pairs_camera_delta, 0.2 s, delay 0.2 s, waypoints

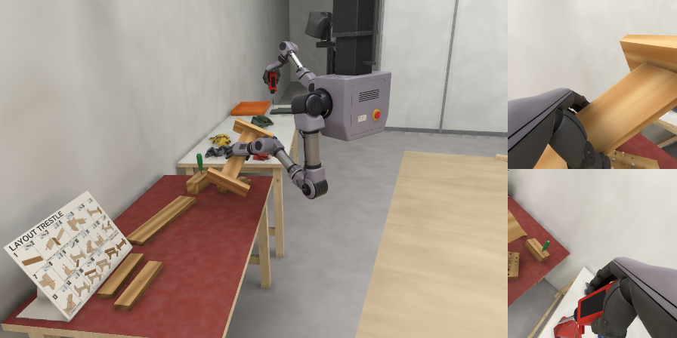R 109 -518 2134, 2 88 47, -99 -5 13, 31, tips -6 21 121, 22 63 124, 5 71 125, -14 79 122, -32 66 109. L -75 -71 1841, -15 48 87, 91 41 -6, 70, tips 15 -5 124, 25 -91 126, 5 -88 126, -15 -92 121, -39 -97 106. Base. Camera 801, -6 -94 -34

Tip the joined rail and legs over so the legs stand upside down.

R: position x=-2 y=-1 z=-1 rotation rx=+0.4 ry=-0.5 rz=-0.3 grip=-14 thumb thumb_x=+17 thumb_y=+46 thumb_z=-17 index index_x=-2 index_y=-23 index_z=-10 middle middle_x=+0 middle_y=-18 middle_z=-7 ring ring_x=+2 ring_y=-7 ring_z=-1 little little_x=+1 little_y=-1 little_z=+0 | L: position x=-1 y=-2 z=-1 rotation rx=-0.1 ry=+0.5 rz=-0.4 grip=-14 thumb thumb_x=+6 thumb_y=-50 thumb_z=-12 index index_x=-2 index_y=+26 index_z=-2 middle middle_x=+0 middle_y=+11 middle_z=-1 ring ring_x=+0 ring_y=+8 ring_z=+0 little little_x=+1 little_y=+9 little_z=+3 | base forward=+0 left=+0 turn_left=+0.2
